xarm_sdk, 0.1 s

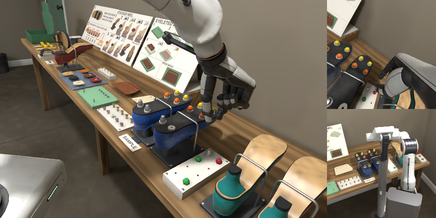R 581 308 158, 0 -1 -100, 77 63 -1, 7, tips 21 46 177, 22 87 178, 9 62 105, -14 57 94, -31 56 85. Base. Camera 458 -233 458, -4 88 -48, 100 8 6
arm.set_servo_cartesian([580.9, 307.7, 158.0, -179.4, 0.6, 129.2])
arm.set_gripper_position(45)
arm.move_thumb(21.0, 45.8, 176.9)
arm.move_index(22.0, 86.9, 178.3)
arm.move_middle(9.1, 61.6, 105.3)
arm.move_ring(-14.1, 56.7, 94.0)
arm.move_little(-30.5, 55.8, 84.7)
base.move(0.0, 0.0, 0.0)

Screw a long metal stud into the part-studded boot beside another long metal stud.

arm.set_servo_cartesian([582.2, 302.9, 145.0, -179.2, -0.1, 138.7])
arm.set_gripper_position(43)
arm.move_thumb(20.7, 46.0, 177.1)
arm.move_index(22.6, 86.6, 178.2)
arm.move_middle(9.0, 61.4, 104.7)
arm.move_ring(-14.1, 56.8, 94.0)
arm.move_little(-30.2, 55.8, 84.9)
